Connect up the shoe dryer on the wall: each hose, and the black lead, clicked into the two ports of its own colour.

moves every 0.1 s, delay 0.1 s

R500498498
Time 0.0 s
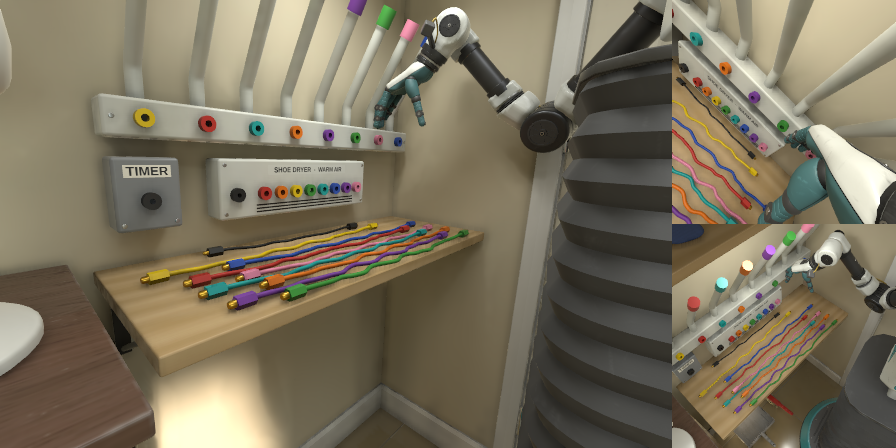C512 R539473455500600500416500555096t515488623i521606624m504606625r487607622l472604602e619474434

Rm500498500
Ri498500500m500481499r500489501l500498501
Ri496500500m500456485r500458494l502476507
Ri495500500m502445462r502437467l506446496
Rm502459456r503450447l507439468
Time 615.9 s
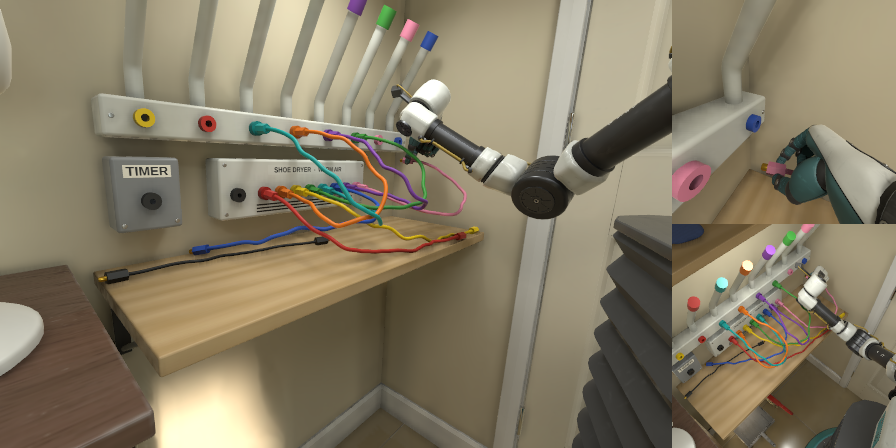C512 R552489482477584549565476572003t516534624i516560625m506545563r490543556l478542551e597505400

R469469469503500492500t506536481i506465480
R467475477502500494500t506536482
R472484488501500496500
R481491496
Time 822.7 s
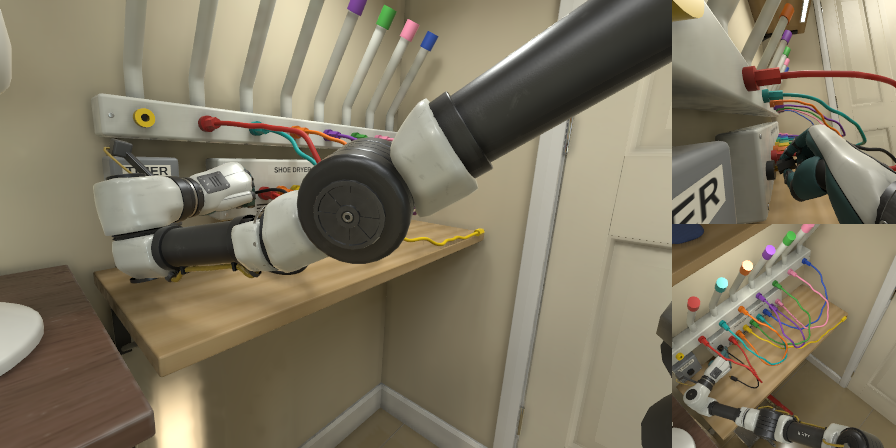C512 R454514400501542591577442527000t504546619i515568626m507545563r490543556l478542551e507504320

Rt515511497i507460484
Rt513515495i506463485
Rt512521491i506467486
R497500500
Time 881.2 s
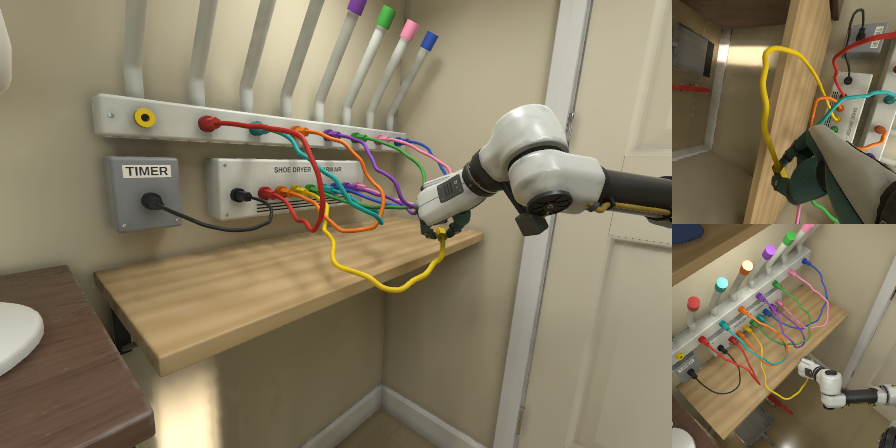C512 R544527385520566572402519509004t516533624i515560626m507545562r490543555l478542550e634508337

R466499465491484507500
R465499465491483507500
R466499466492483507500
R469498469492486506500t500515495i503484494
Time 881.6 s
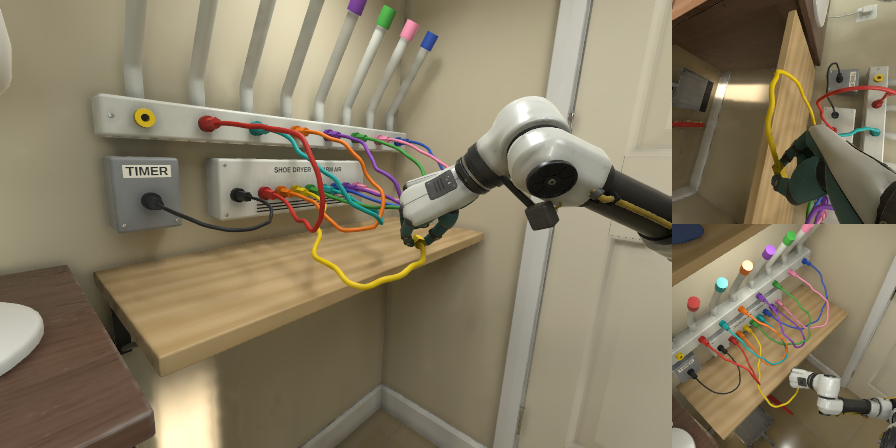C512 R531528372498574567401510486004t516533624i515560626m507545562r490543555l478542550e624520328

R474498473493488505500t500514496i503486495
R481497480495491504500
R489498487497494502500
R494498493
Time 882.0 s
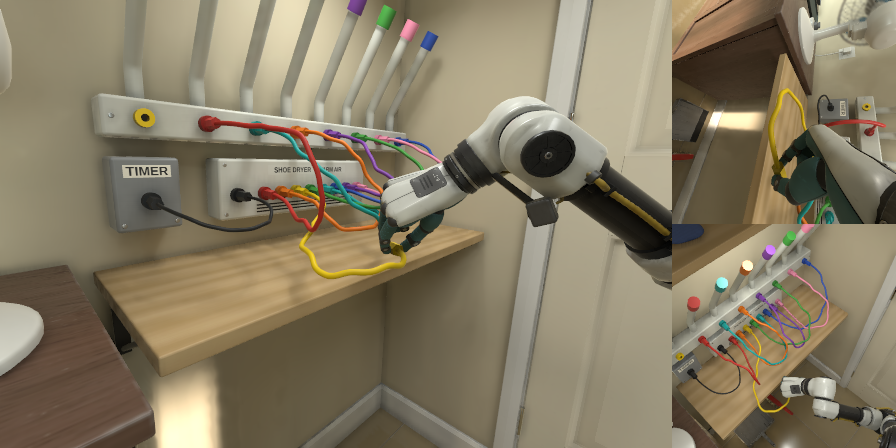C512 R523528365486578561404503474004t516533624i517560626m507545562r490543555l478542550e616526322

R497499496
hold
hold
hold
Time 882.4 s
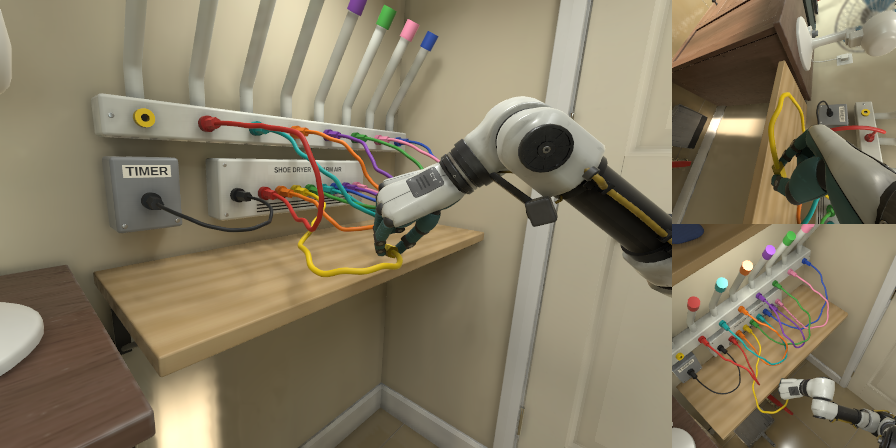C512 R522528364486579560404503473004t516533624i517560626m507545562r490543555l478542550e615527321

hold
hold
R499499499
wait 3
R498497497499498501500
R496496495498497501500
R493493491497494502500
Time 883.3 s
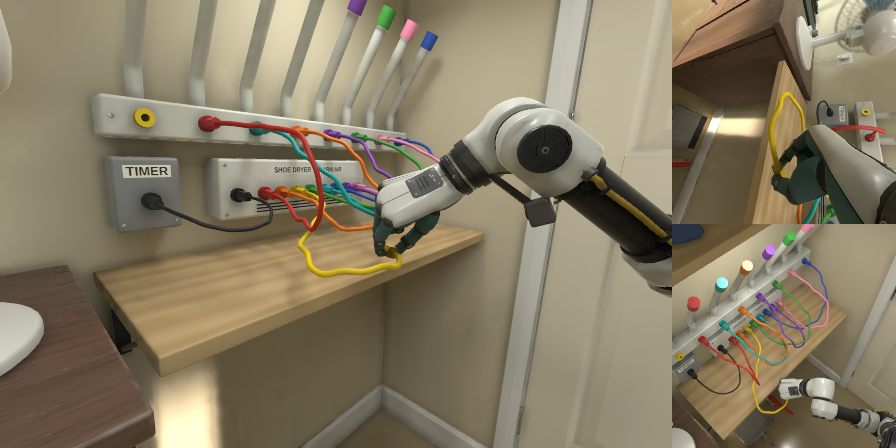C512 R521528364485579559404502472004t516533624i517560626m507545562r490543555l478542550e616526322

R489491487496492502500
R486487483494489503500
R483485481493486504500
R481483480493485504500
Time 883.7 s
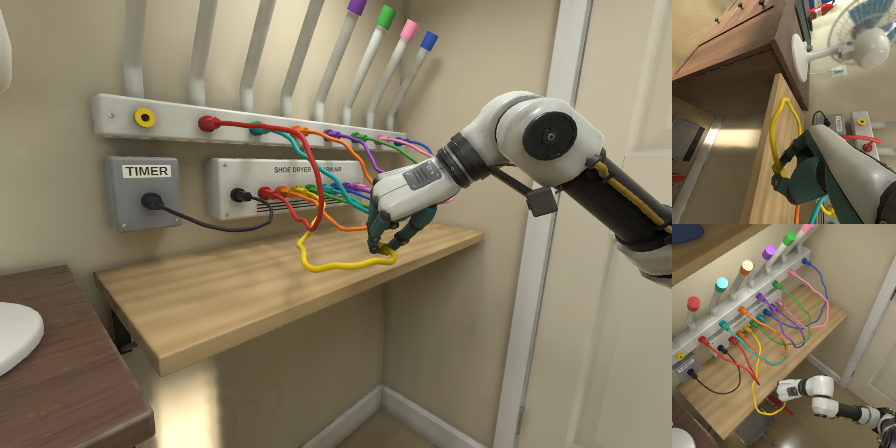C512 R516524358474582551409497460004t516533624i517560626m507545562r490543555l478542550e615524328

R479482479494484504500t501517494i502482494r500500501
R478480478495484503500t500514495i501486495
R476478478496483503500
R474476478497483503500t499513496i502485495
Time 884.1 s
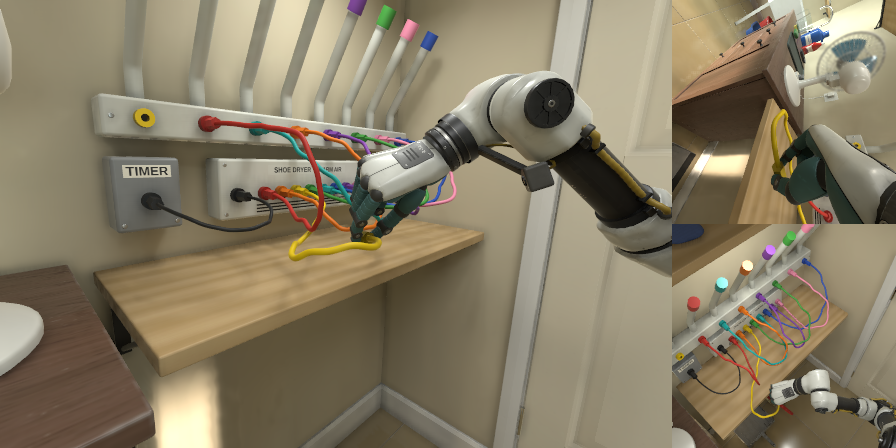C512 R509518352463584540417490445004t517534624i515561626m507545562r490543556l478542550e607523333

R471475478498484503500
R468474479499486503500
R464473481500488503500
R462474486501491503500
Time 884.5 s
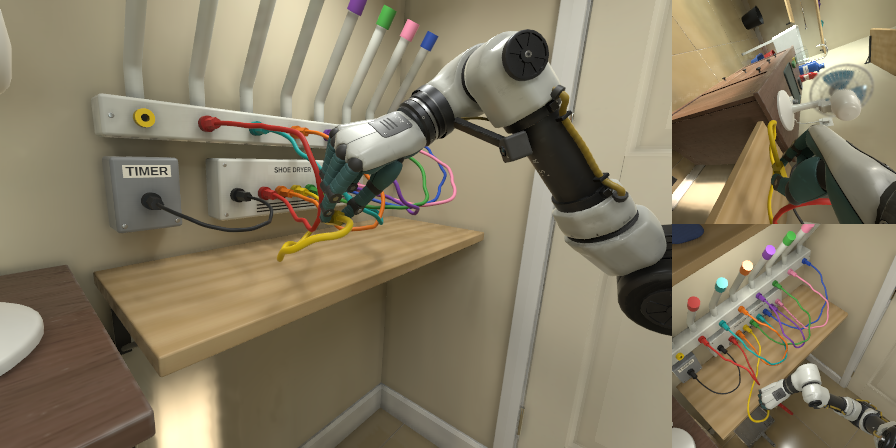C512 R498510344453583530430486430004t517534624i515561626m507545562r490543556l478542550e585526328

R460475491501493504500
R459476496502496505500
R459477500502499505500
R459477504503501506500
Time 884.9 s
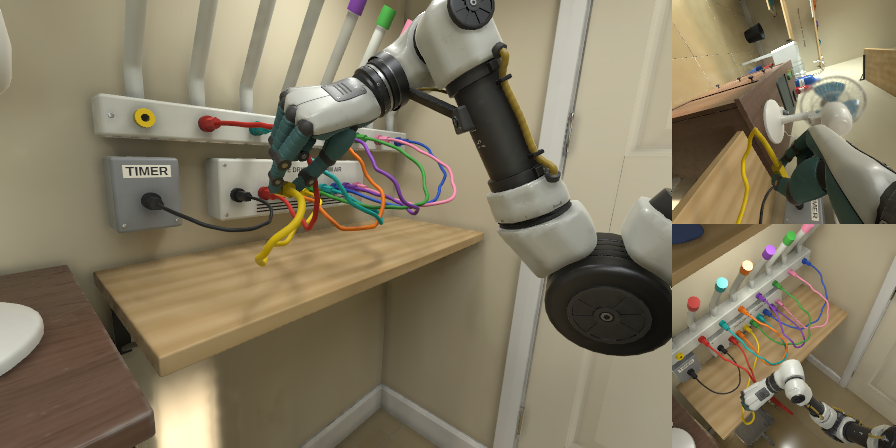C512 R482501342446580528437484424004t516534624i515561626m507545562r490543556l478542550e561524320

R459477508503502506500
R459477511504502506500t501516495i503481493
R460477514504503505500t502519493i504478491
R461478515503503504500t503522492i505475490
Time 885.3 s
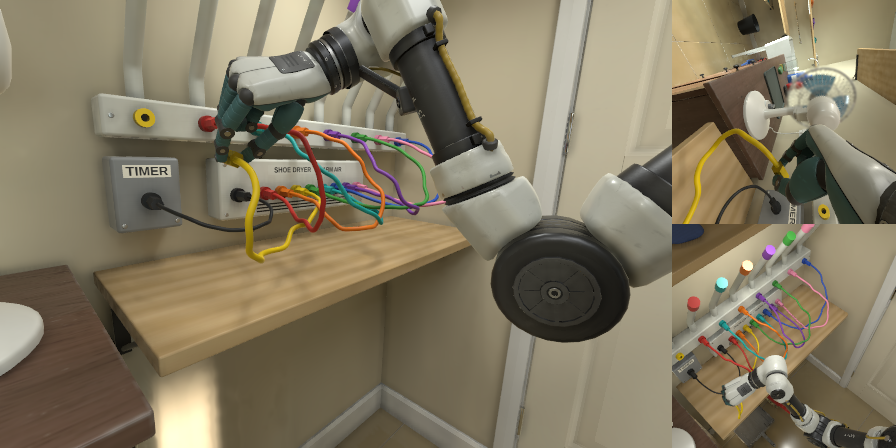C512 R466493346442575532436483425004t514534624i515561626m507545562r490543556l478542550e546516317

R462477517503503504500t503525490i505473488
R463477518502503503500t504528488i506471486
R463477519502503503500t504529487i506470485
R463479520
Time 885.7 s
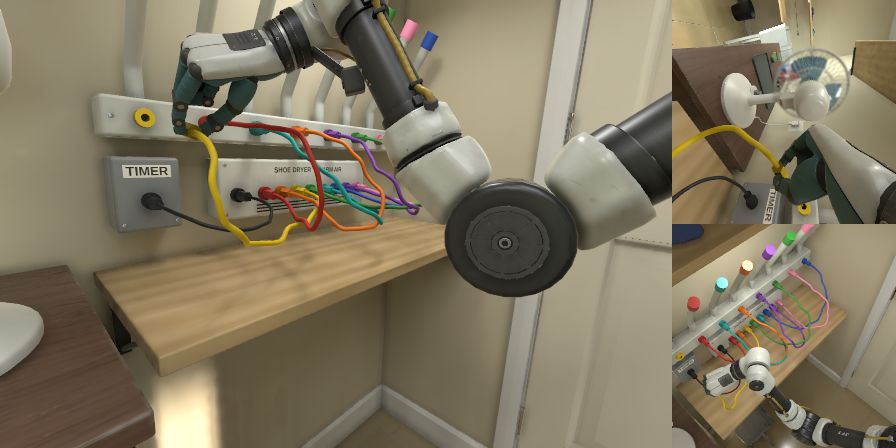C512 R452485353440572537434483427003t514534624i515560626m507545562r490543556l478542550e536506319

R464480521501502502500
R467483521
R472487520
R481492515
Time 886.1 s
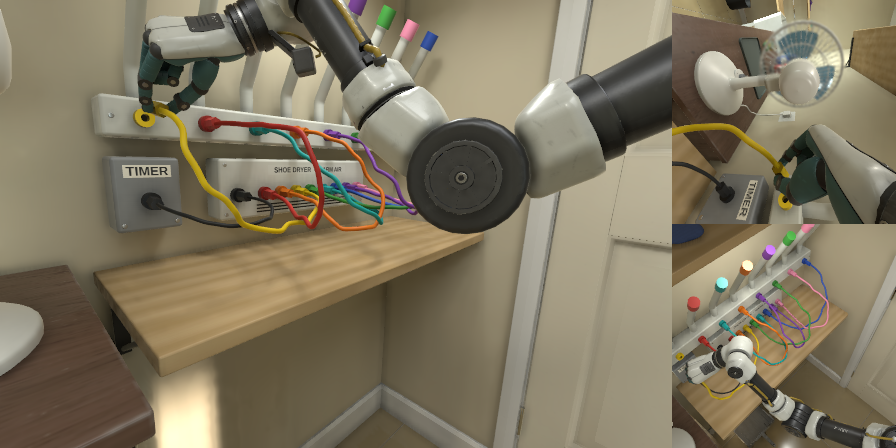C512 R439479362440570539433483428003t513534624i516560626m507545562r490543556l478542550e530493323

R489495509t507528487
R495497503
R498498500501501501500
hold
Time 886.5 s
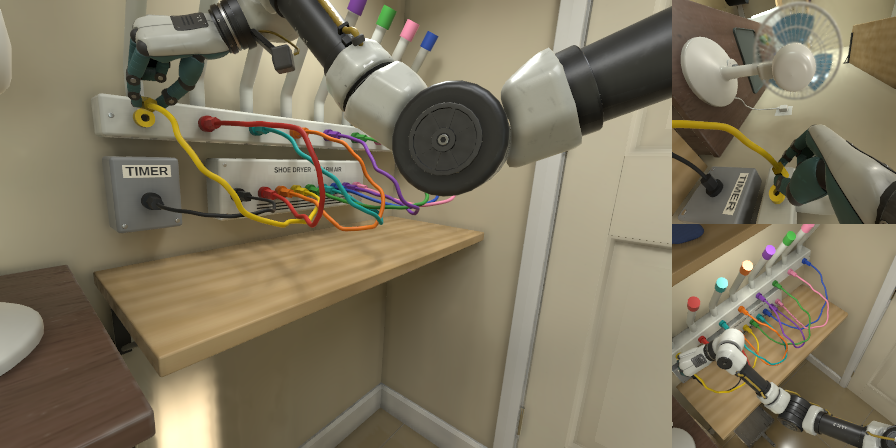C512 R434478365440570539433483428003t513534623i516560626m507545562r490543556l478542550e528490325

hold
hold
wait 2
Rt508529488
R501498498
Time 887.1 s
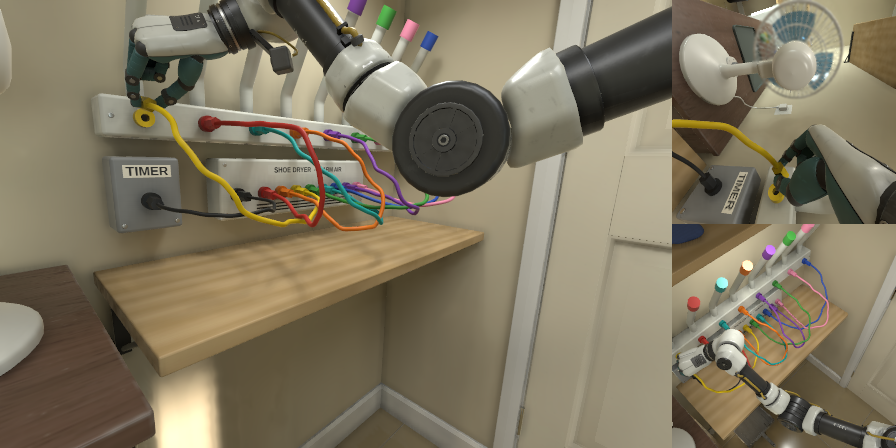C512 R434478366440569540433483428003t513534623i516560626m507545562r490543556l478542550e528490324

hold
hold
hold
hold
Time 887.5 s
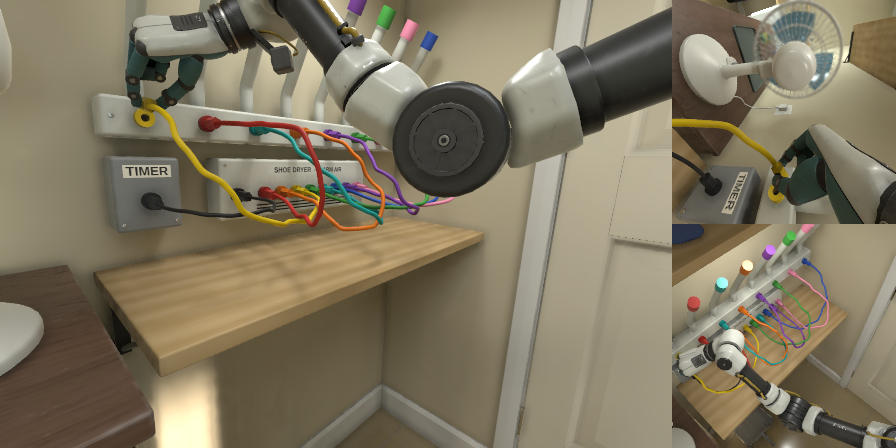C512 R434478365440569540433483428003t515534624i516559625m507545562r490543556l478542550e528490324

hold
R500500500498501498500
R500502502497502497500
R499504504496503495500
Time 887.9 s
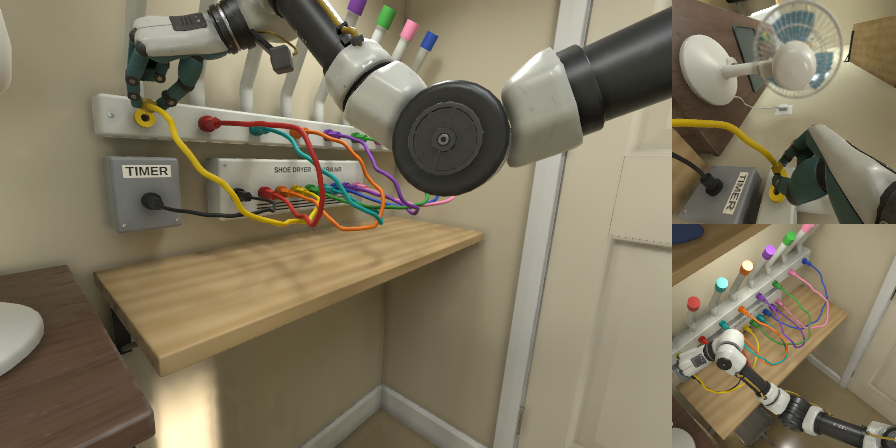C512 R434478366442571539432483429003t515534624i516559625m507545562r490543556l478542550e528489325

R499506505495503495500t506530486i505472486
R498506506496503496500
R497505506497502497500
R498502504
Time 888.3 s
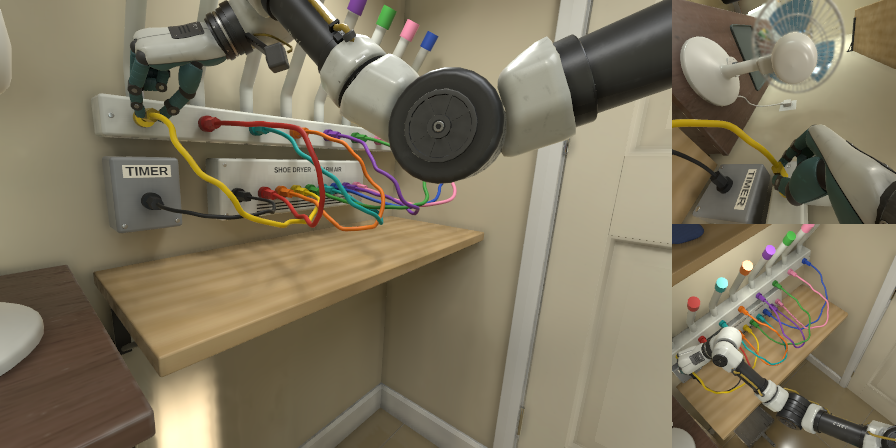C512 R434481368447576537428483432003t515534624i516560626m507545562r490543556l478542550e527487326

R499500502
hold
hold
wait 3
R499496501
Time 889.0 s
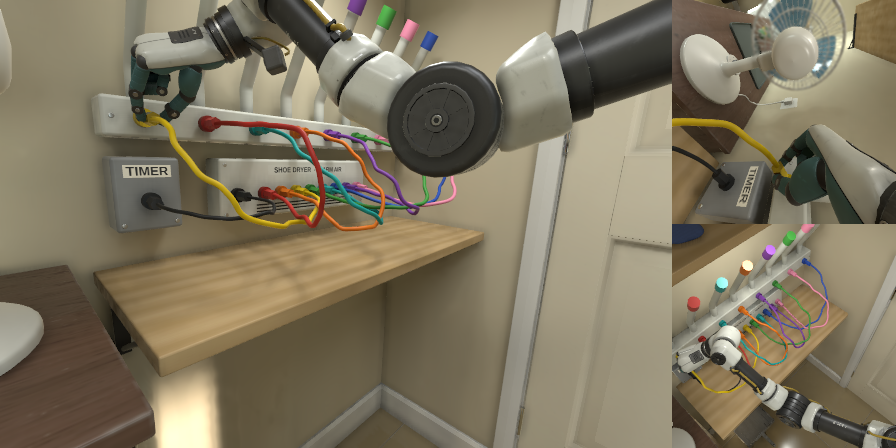C512 R433482369447577537428483433003t515534624i516560626m507545562r490543556l478542550e527486326

R498494503
R497494504
R496496503
R496498503
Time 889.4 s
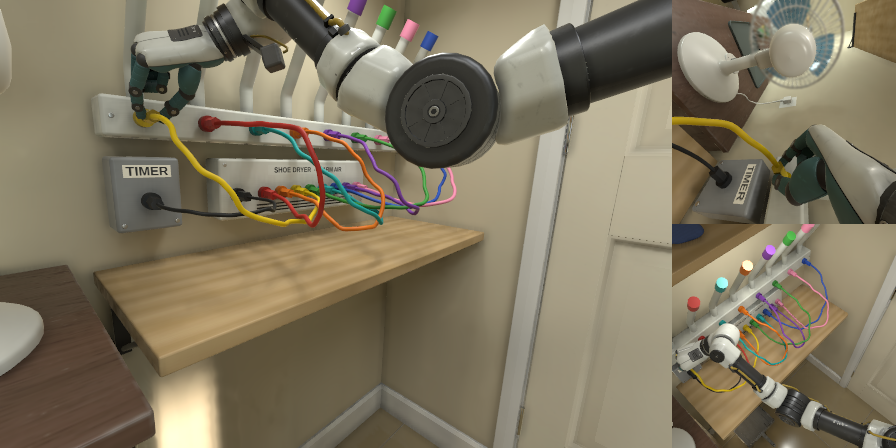C512 R432481371448577537428483433003t515534624i516560626m507545562r490543556l478542550e527484327

R496498502
R497498502
Rt506529487i505471486
R499498502
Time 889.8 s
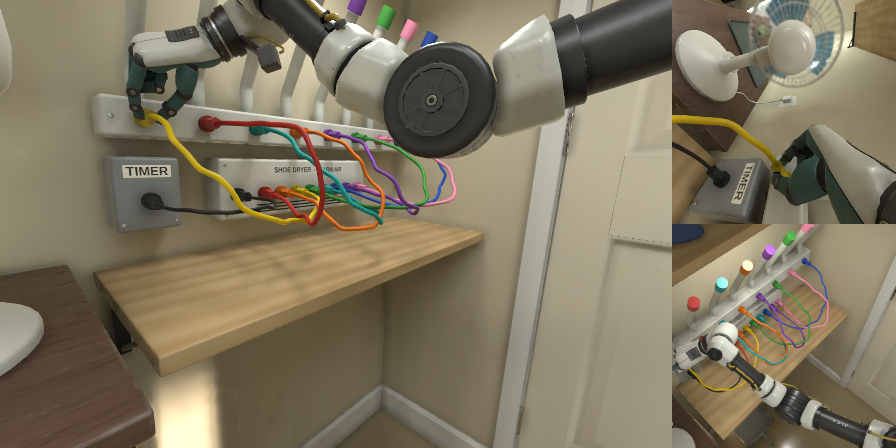C512 R431481372448577537428483432003t517534624i516560626m507545562r490543556l478542550e526482328

hold
hold
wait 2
R501499500
R502499499t502529487
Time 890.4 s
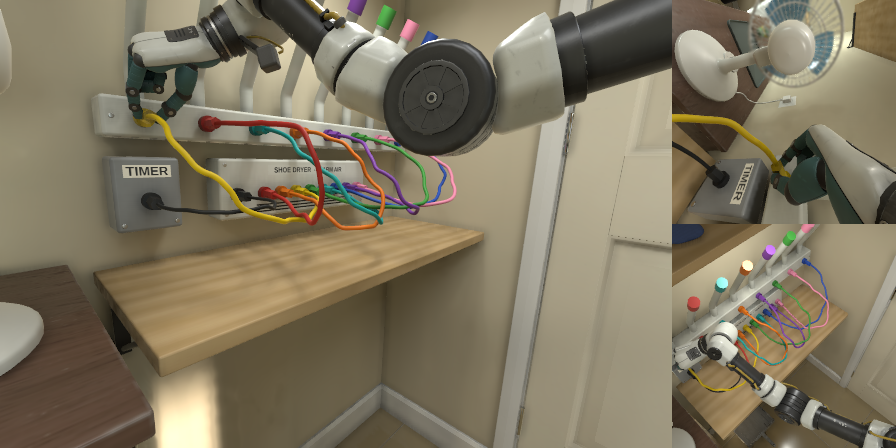C512 R431481372447577536428483432003t518534624i516560626m507545562r490543556l478542550e526482328

hold
R502499500
R501499500
R500499501
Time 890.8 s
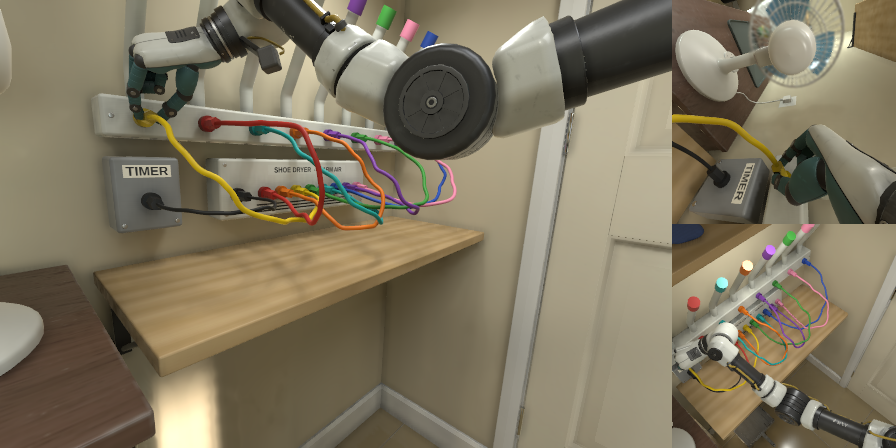C512 R431481372447577537428483432003t516534624i516560626m507545562r490543556l478542550e527482328

R499499502
R498498502
hold
hold
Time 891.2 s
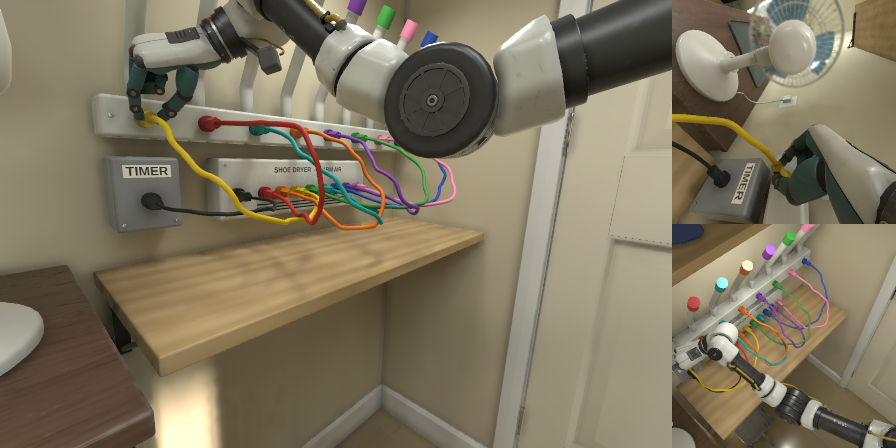C512 R431481372447577536428483432003t517534624i516560626m507545562r490543556l478542550e526482328

hold
R501499501
R502499500
hold
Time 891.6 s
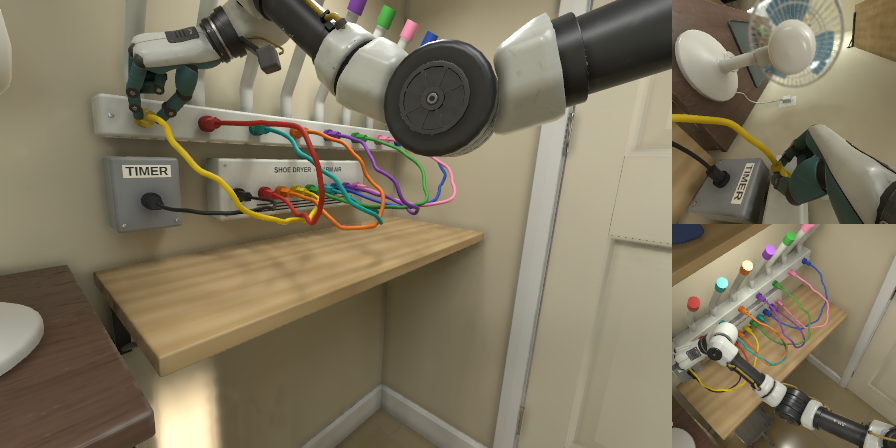C512 R431481372447577537428483432003t517534624i516560626m507545562r490543556l478542550e527482328

R502498501
hold
R500498502
hold
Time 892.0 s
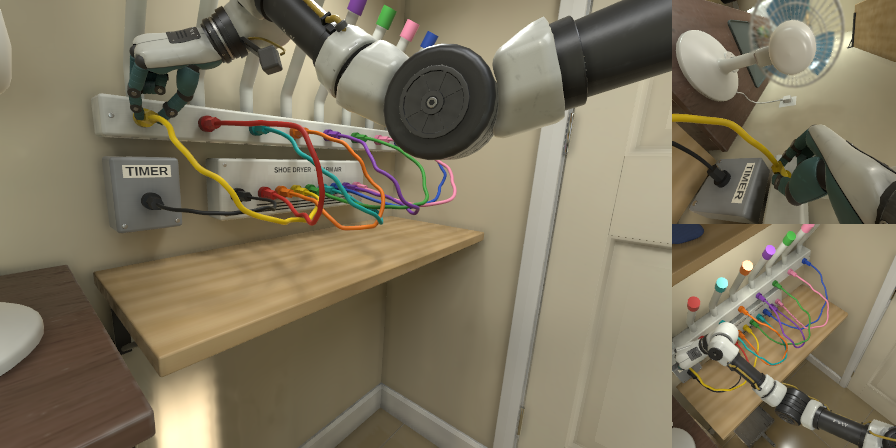C512 R431481372447577536428483432003t516534624i516560626m507545562r490543556l478542550e527482328

R499498503
hold
hold
hold
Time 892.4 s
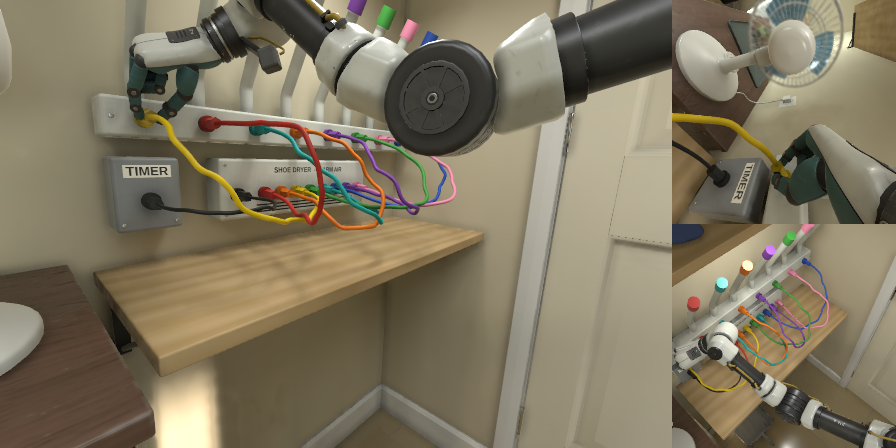C512 R431481372447577536428483432003t517534624i516560626m507545562r490543556l478542550e527482328

R499499506500494500500
R498498509500487500500
R497498512500486500500
R496498512500491501500
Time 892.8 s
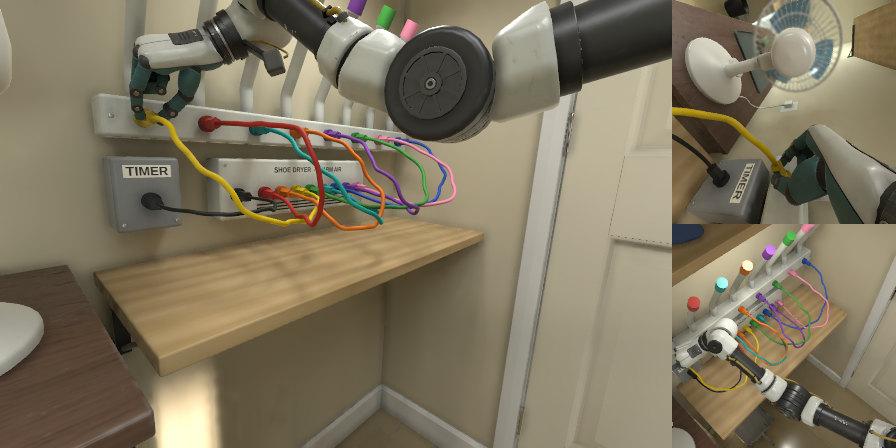C512 R431481373443577528439483423003t519534624i517560626m507545562r490543556l478542550e527475332

Rt500528488i505470485
hold
R495500507501501500500
hold
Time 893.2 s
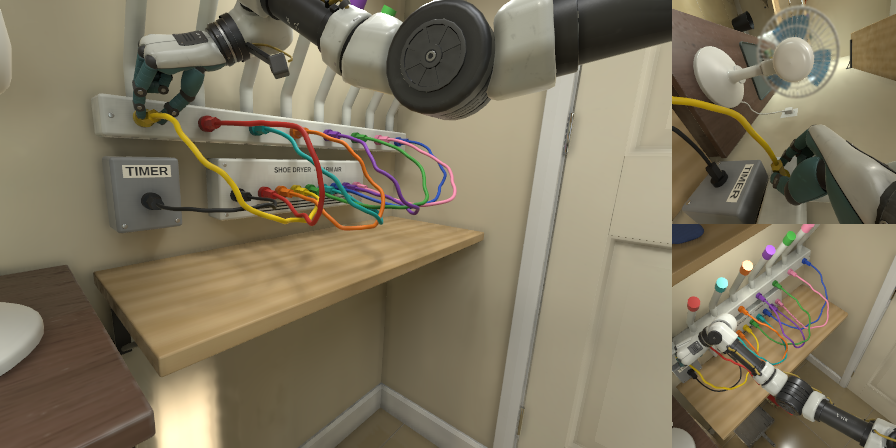C512 R431480374443578526441483422003t519534624i517560625m507545562r490543556l478542550e527472334

hold
R496501507501501501500
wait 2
R495502507503500504500t500530486i505467483
R495503507506498506500t501531485i506466482
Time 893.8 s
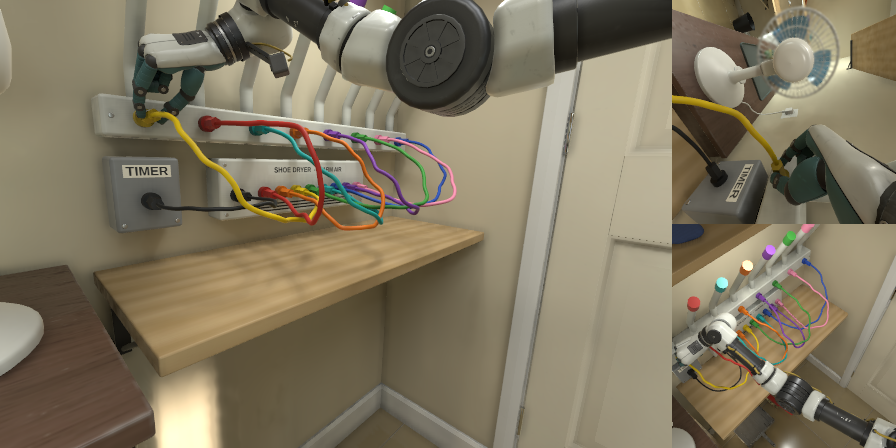C512 R431480374442577526441483421003t519535623i517560626m507545562r490543556l478542550e527471334

R494503507506498506500t500531485
R494502508504499504500
hold
R495501507
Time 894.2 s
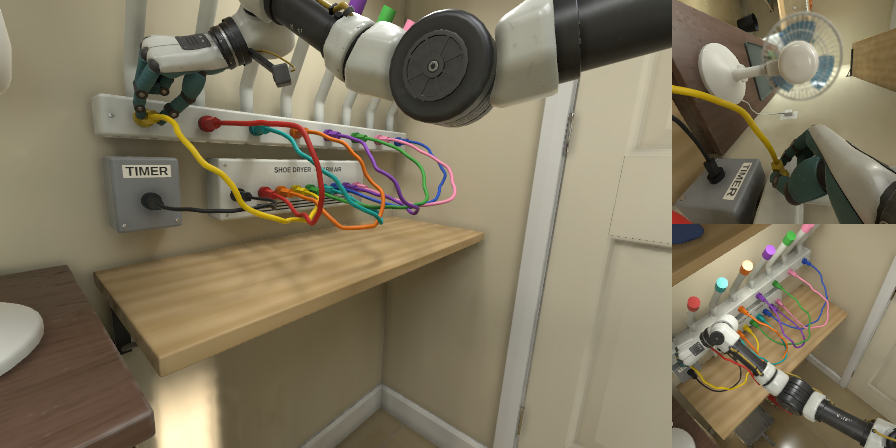C512 R430481374437573528445483418002t520536623i516561626m507545562r490543556l478542550e528474334

hold
hold
R497500504501503501500t499523491i505473488
R498500501501504501500t499508497i501490497
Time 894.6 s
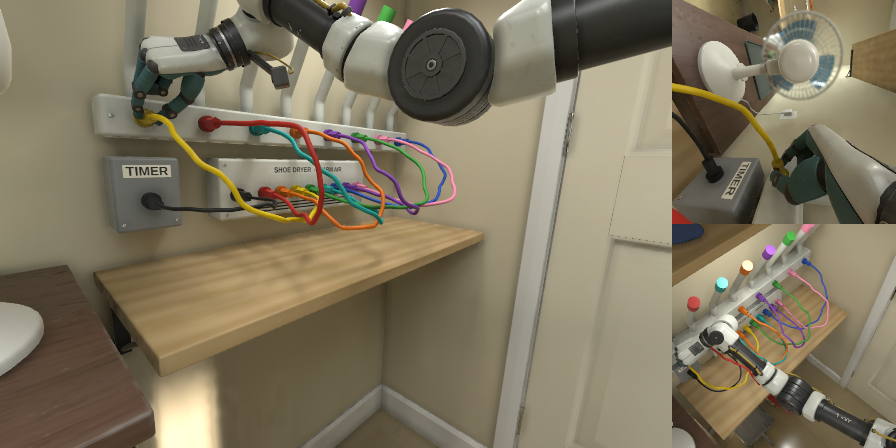C512 R430481374437572528445483418001t521536623i516561626m507545562r490543556l478542550e528474334

R498500499501505500500t500499500i500501500
R499500497500505500500t500497500i500503500
R500499495500504500500t500495500i500504499
R501498493500503500500t497483501i500513499m500499505r500498503l500498504
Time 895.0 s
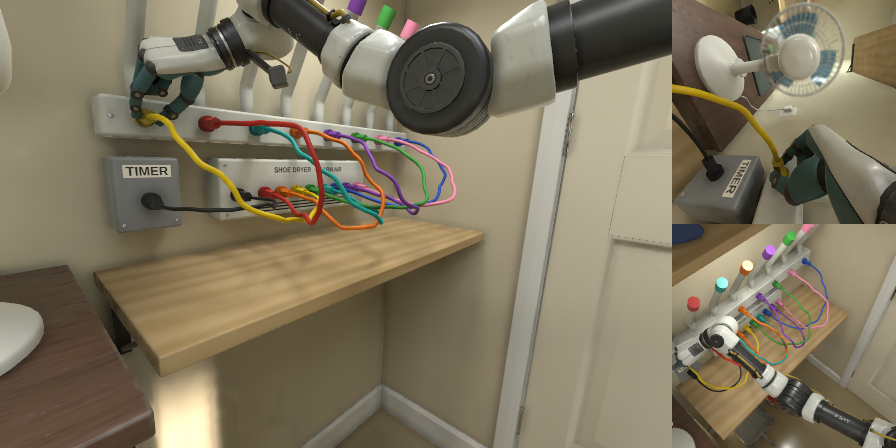C512 R429481375439572532440484421006t521534623i515564626m507545562r490543556l478542550e528478332

R502496494t495483501i500512500m500499504r500499503l500499503
R503497495t496489501i500507500m500498508r500498506l501498505
R505494495t497497500m500500506r500499503l501499502
R510488492m500500506l500500502
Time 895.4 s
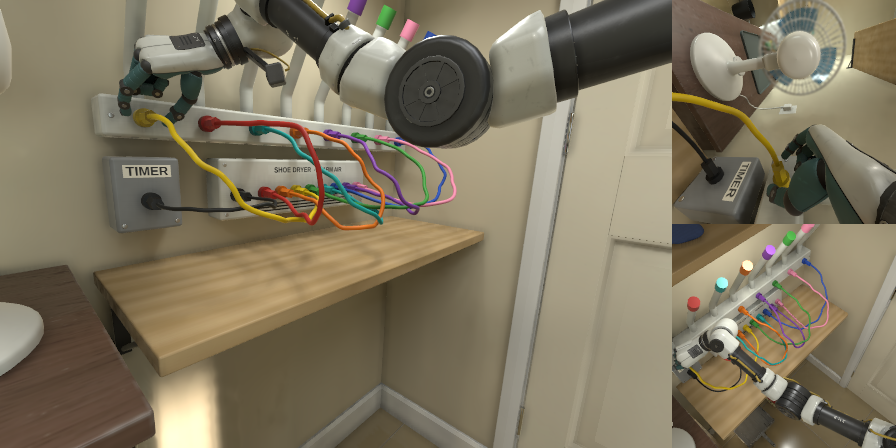C512 R430481373439572533439484423026t517518624i515575625m507543569r490541561l478540555e528480331

R520479484500501500500t499501500r500500502l500500502
R531473475500503500500m500500502
R540474466500506499500r500500502
R544478460499508499500r500500502l500500502
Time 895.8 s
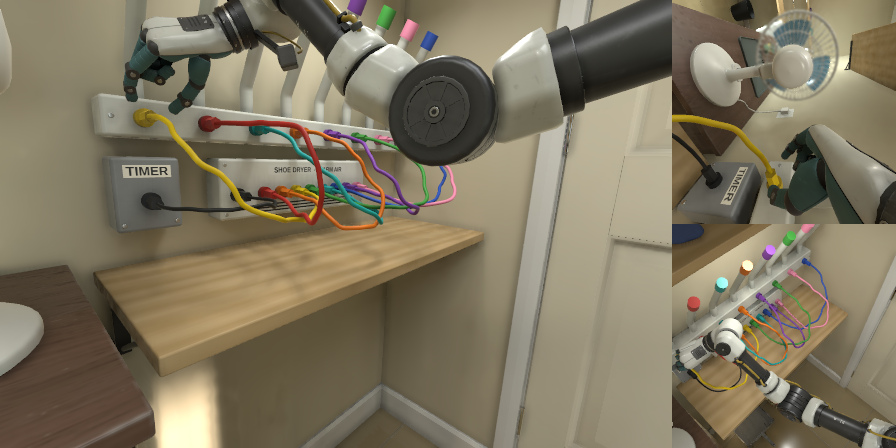C512 R440473365440572535436484425025t516519624i515575625m507543574r490541563l478540557e529488328

R546485455499508498500r500500502
R546490453499507498500
R543496454499505499500r500499501l501500501
R539499458499503499500
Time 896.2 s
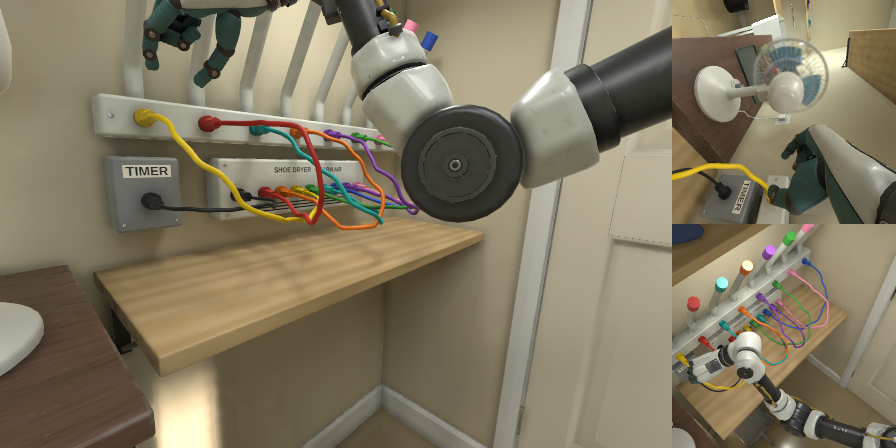C512 R454469351444573539430484430025t516519624i515575625m507543574r490541565l478540559e530499316

R530500468
R520499478
R510499488
hold
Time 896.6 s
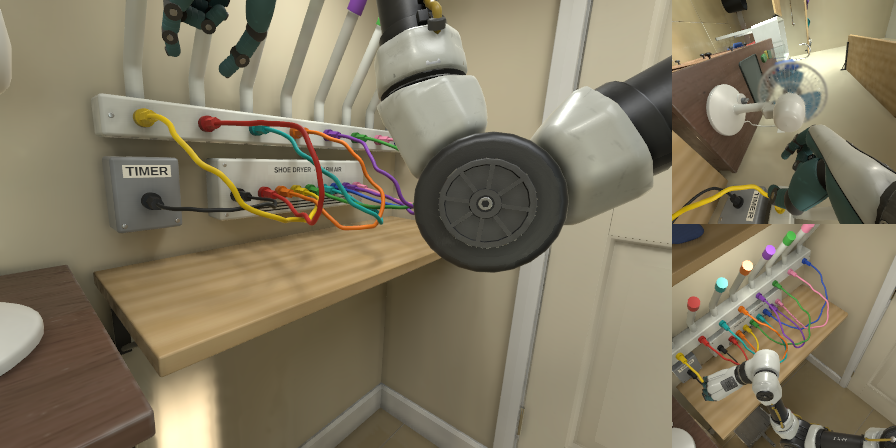C512 R465469340445574540429484432025t516519624i515575625m507543574r490540566l479539559e529503308

hold
hold
hold
hold
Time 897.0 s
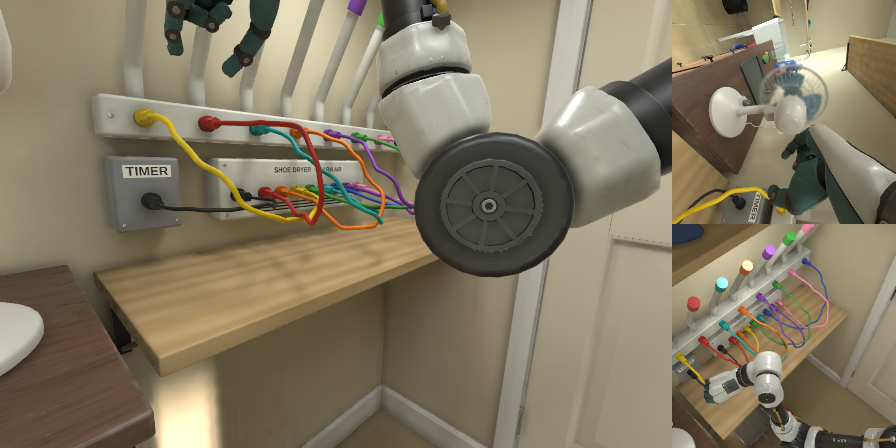C512 R465469340445574540429484432025t516519624i515575625m507543574r490540566l479539559e529503307

hold
hold
hold
hold
